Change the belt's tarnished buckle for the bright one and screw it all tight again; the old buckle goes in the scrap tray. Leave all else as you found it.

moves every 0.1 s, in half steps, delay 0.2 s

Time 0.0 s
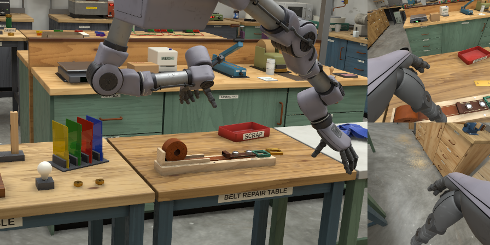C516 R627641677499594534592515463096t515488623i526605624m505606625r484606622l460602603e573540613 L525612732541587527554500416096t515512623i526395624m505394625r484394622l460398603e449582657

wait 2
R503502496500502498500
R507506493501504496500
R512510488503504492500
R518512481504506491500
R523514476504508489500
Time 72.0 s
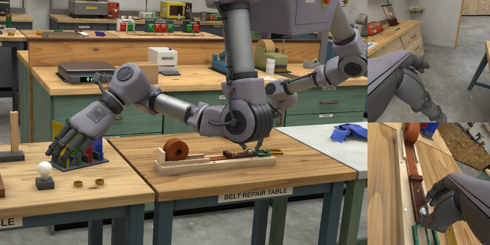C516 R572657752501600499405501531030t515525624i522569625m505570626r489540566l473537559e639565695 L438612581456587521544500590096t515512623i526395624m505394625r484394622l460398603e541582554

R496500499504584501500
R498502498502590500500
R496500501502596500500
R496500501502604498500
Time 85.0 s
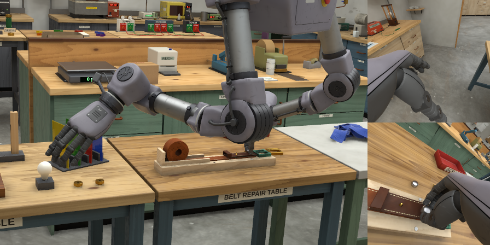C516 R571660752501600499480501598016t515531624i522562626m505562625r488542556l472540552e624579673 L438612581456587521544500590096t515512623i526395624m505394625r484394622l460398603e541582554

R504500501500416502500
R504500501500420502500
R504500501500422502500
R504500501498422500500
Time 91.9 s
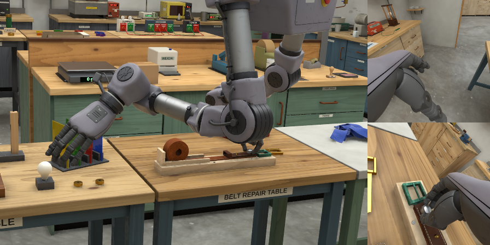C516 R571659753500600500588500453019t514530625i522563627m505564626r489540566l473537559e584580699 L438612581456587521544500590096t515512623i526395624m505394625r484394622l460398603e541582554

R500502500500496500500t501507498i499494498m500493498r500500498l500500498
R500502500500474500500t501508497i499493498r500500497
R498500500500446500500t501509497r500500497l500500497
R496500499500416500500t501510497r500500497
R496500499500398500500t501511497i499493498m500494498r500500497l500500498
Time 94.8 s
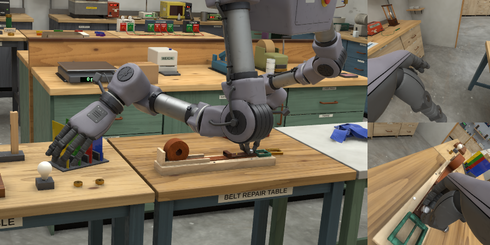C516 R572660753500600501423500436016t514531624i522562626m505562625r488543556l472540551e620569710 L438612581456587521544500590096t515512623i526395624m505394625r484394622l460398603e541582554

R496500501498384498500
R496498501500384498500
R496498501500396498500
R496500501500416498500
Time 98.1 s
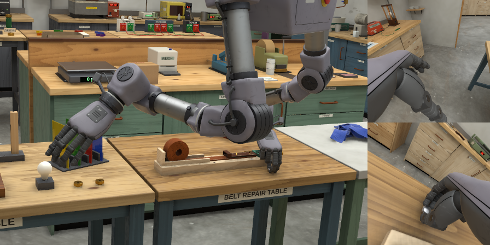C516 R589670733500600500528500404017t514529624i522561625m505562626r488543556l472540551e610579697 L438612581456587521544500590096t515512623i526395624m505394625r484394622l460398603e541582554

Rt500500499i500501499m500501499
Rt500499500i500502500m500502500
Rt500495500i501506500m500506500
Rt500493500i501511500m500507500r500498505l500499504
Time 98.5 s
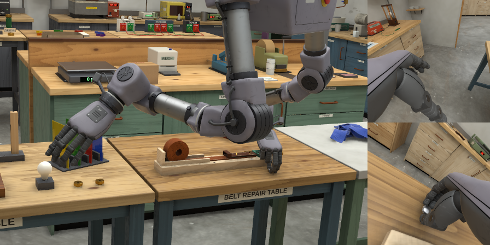C516 R590670733500600500528500404020t515528624i522563625m505564625r488543556l472540551e610579697 L438612581456587521544500590096t515512623i526395624m505394625r484394622l460398603e541582554

Ri501510500r500497506l501498506
Rt500498500i500504500r500498507l501498506
Ri500499500r500499505l500499504
Rt500501500r500500504l500500503
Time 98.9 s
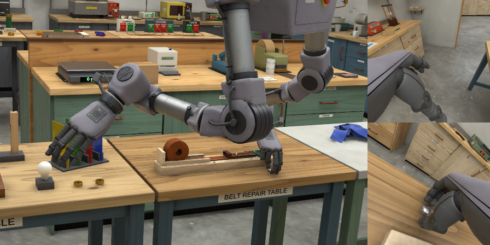C516 R590670733500600500528500404035t515521624i523573625m505571625r489540561l473538555e610579697 L438612581456587521544500590096t515512623i526395624m505394625r484394622l460398603e541582554

R500486500l500500502
R500462502
R493438503
R479420506498502500500
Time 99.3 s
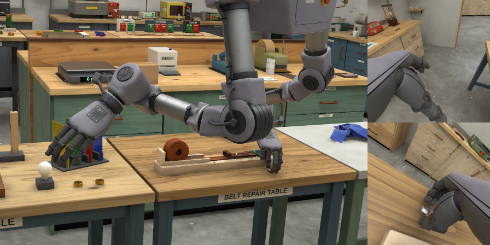C516 R589668733500600500528500404034t515522624i523572625m505571625r489540566l473538559e611579697 L438612581456587521544500590096t515512623i526395624m505394625r484394622l460398603e541582554

R451428511
R421458520498504500500
R396484524498506502500
R390496525496506499500
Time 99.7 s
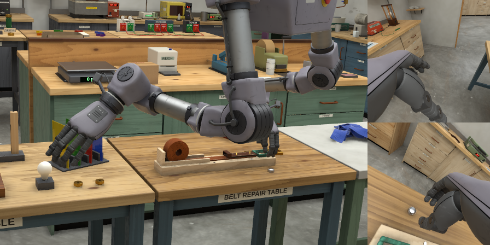C516 R583654735501600500527500404034t515522624i523571625m505571625r489540566l473538559e618576698 L438612582456587521544500590096t515512623i526395624m505394625r484394622l460398603e541582554

R396498526
R398500524498504500500
R413500521
R438500515
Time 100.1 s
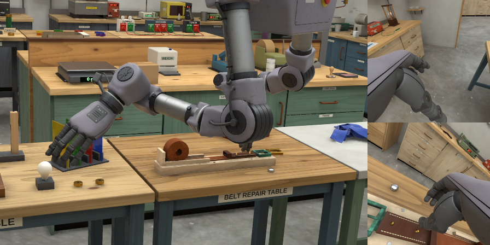C516 R558653740500600497523497403034t515522624i523571625m505571625r489540566l473538559e590579703 L438612581456587521544500590096t515512623i526395624m505394625r484394622l460398603e541582554

R460500509500502498500
R483500503
hold
hold
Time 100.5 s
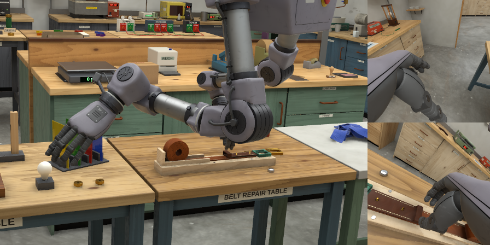C516 R549653742501600497522497402034t515522624i523571625m505571625r489540566l473538559e580577705 L438612581456587521544500590096t515512623i526395624m505394625r484394622l460398603e541582554

hold
Rt500499501i500502501
Rt500492502i501510502m500492496
Rt500480502i502521502m500481479
Rt500472499i502527499m500474461
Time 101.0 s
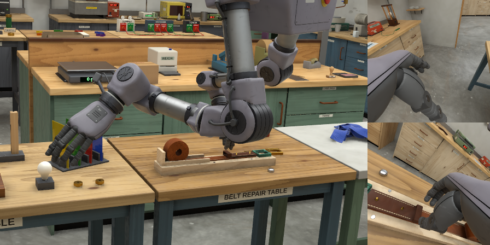C516 R549653743501600497521497402036t515521625i523573626m505571625r489540566l473538559e579577705 L438612581456587521544500590096t515512623i526395624m505394625r484394622l460398603e541582554

Rt500475497i502521497m500485461
Ri501511497m500494474
Rm500498491
Rm500499495
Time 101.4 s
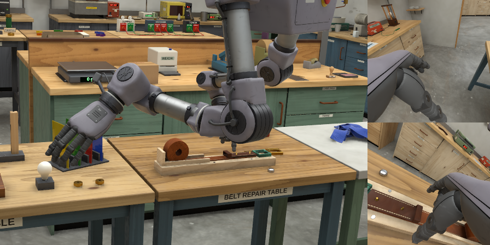C516 R549653743501600497521497402067t515492624i526603625m505545582r489540566l473538559e579577705 L438612581456587521544500590096t515512623i526395624m505394625r484394622l460398603e541582554

hold
hold
hold
hold
hold
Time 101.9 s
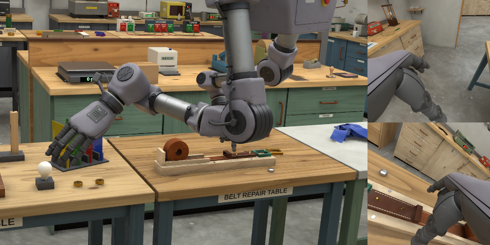C516 R549653743501600497521497402070t515488623i526602626m505543574r489540566l473538559e579577705 L438612581456587521544500590096t515512623i526395624m505394625r484394622l460398603e541582554

hold
R502516500t500507501i500499500
R502532502500502502500t500510501i499496500
R500538500t500512501i499494500
R500532500502500500500t500511501i499495499
R500518500t500511500
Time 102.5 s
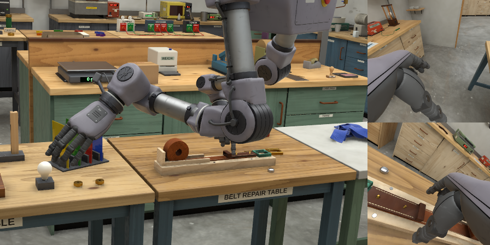C516 R549657743501600497521497402058t515496624i525596627m505543574r489540566l473538559e577576706 L438612581456587521544500590096t515512623i526395624m505394625r484394622l460398603e541582554

R500506500t500511500i499495499
Rt500504500i499492500
R500500500t500504500i499490500
Rt500503500i499492500
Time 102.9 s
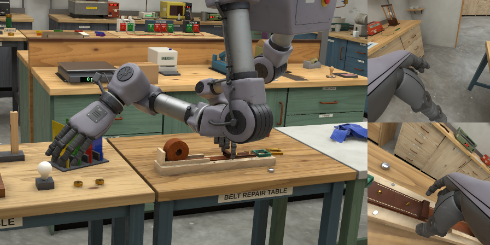C516 R549660743501600498521498402042t515510624i524589626m505543574r489540566l473538559e574575707 L438612581456587521544500590096t515512623i526395624m505394625r484394622l460398603e541582554

Ri500497500
Rt500502500i500496500
Rt500502500i499495500
Rt500502500i499495500
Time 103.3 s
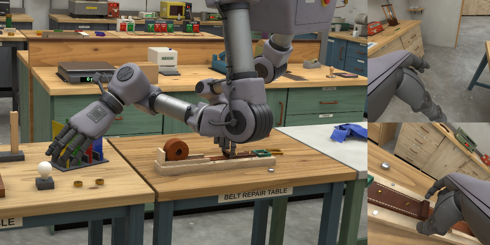C516 R549661743501600498521498402034t515513625i524580626m505543574r489540566l473538559e574575707 L438612581456587521544500590096t515512623i526395624m505394625r484394622l460398603e541582554

Rt500503500i499494500
Rt500504500i499493500
Rt500504500i499493500
Rt500505500i499493500
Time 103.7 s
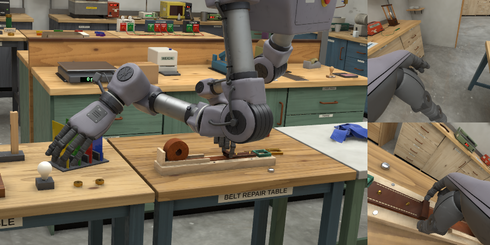C516 R549661743501600498521498402028t515515625i523573626m505543574r489540566l473538559e574575707 L438612581456587521544500590096t515512623i526395624m505394625r484394622l460398603e541582554

Rt500505500i499493500
Rt500503499i499495498
Rt501512497i499486495m500500498r500500498l500500499
Rt502522495i498478492m500500497r500500497l500500497
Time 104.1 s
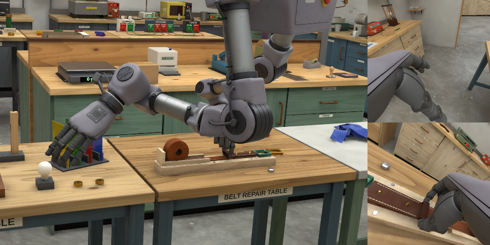C516 R549661743501600498521498402022t515518625i522567627m505543574r489540566l473538559e574575707 L438612581456587521544500590096t515512623i526395624m505394625r484394622l460398603e541582554

Rt502525494i498476491m500500497r500500497
R498492500501500496500t503525494i498476491m500500497r500500497l500500498
R498484500503500492500m500500497r500500497l500500498
R498474502m500500497r500500497l500500498
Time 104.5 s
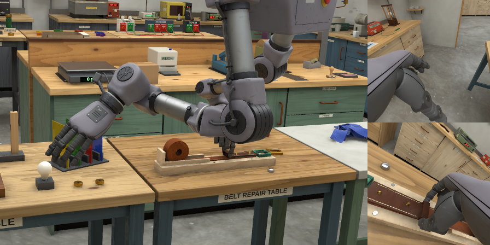C516 R549660743502600498521498402020t514520624i522566626m505544571r489540562l473538556e574575707 L438612581456587521544500590096t515512623i526395624m505394625r484394622l460398603e541582554

R500466500501500496500i498475491m500500497r500501497l500500498
R500472502
Rm500500497r500501498l500501498
hold
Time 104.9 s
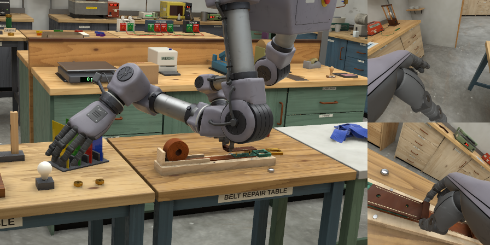C516 R549655743505600500521499402020t513520624i522566626m505544567r488541559l473538554e577576705 L438612581456587521544500590096t515512623i526395624m505394625r484394622l460398603e541582554

Rt505525494m500500497r500501498l500501498
R498500498
R489500482
R477500459m500501499r500501499l500501499
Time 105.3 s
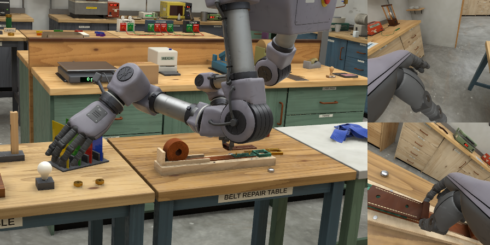C516 R549654743505600499521498402020t513520624i522566626m505544564r488542557l473539552e577577705 L438612581456587521544500590096t515512623i526395624m505394625r484394622l460398603e541582554

R462502432
R449500411
R444500404
R442500404
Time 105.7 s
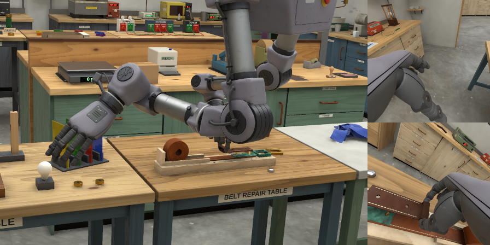C516 R543654733505600499521498402020t513520624i522566626m505545563r488543555l472540551e577579699 L438612581456587521544500590096t515512623i526395624m505394625r484394622l460398603e541582554

R443506402t506525493i498476490
R444514406
R463542434500502500500
R481568468502502498500
